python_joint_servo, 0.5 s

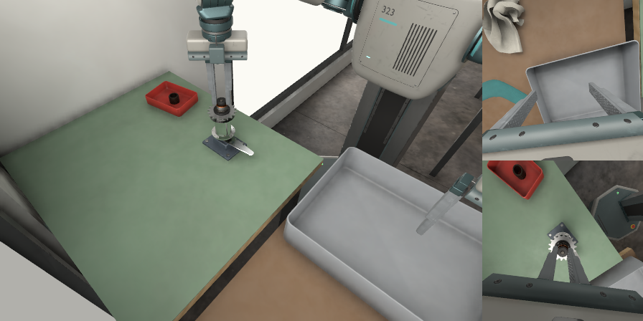R joints 112 43 -101 108 -74 89 15, 566 -221 1021, 0 -1 -100, -75 67 0, 24. L joints 106 61 -92 110 -78 98 -130, 541 365 1022, 0 0 -100, 0 -100 0, 128. Torso joints 646. Base. Camera 927 256 1459, -44 -49 -75, -74 67 -1
right.servo_j([1.952, 0.751, -1.768, 1.893, -1.294, 1.551, 0.269])
right.gripper.move(0.024)
left.servo_j([1.852, 1.061, -1.606, 1.918, -1.370, 1.719, -2.272])
left.gripper.move(0.128)
torso.move(0.646)
base.move(0.000, 0.000, 0.000)

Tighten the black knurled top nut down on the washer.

right.servo_j([2.041, 0.730, -1.897, 1.887, -1.241, 1.471, 1.513])
right.gripper.move(0.000)
